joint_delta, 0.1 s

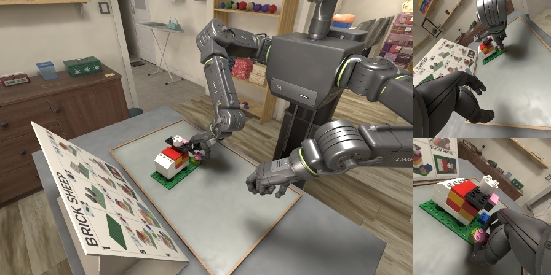R joints 109 0 -135 87 93 -80 159, 533 -70 47, 12 2 -99, 23 -97 1, 17, tips 14 19 91, 14 58 92, 5 38 53, -8 35 47, -18 35 43. L joints 85 60 -84 98 101 -58 -23, 541 216 138, 0 0 -100, -54 84 0, 40, tips 12 -12 104, 20 -65 105, 5 -66 105, -8 -33 55, -18 -32 50. Torso joints 717. Base. Camera 864 376 535, -52 -62 -59, -77 63 1

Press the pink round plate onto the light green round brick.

R497500479487506516496497t500502499i500497499m500499502r500500501l501499501 L500500500500500499500501t500500500i500500500m500500500r500500500l500500500 B500500500
